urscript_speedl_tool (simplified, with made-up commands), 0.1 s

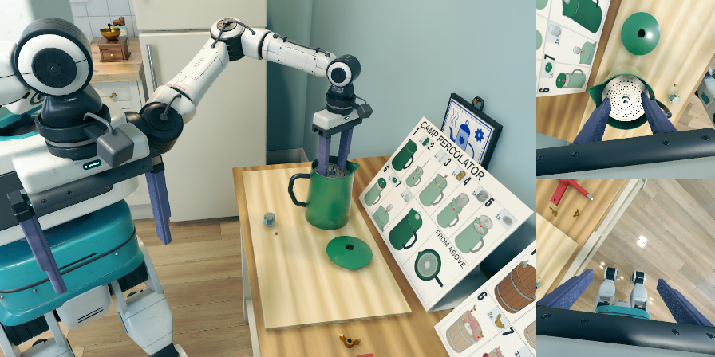R -197 373 370, 0 100 0, -78 0 -62, 128. L 173 553 868, 0 100 0, -78 0 -62, 60. Camera 725, 1 56 83, 100 -1 0

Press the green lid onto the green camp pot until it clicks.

right: speedl(in_tool([0.000, 0.000, 0.000, 0.00, 0.00, 0.00]), a=5)
right: rq_move(0)
left: speedl(in_tool([0.009, 0.006, -0.102, 0.00, 0.00, 0.00]), a=5)
left: rq_move(135)
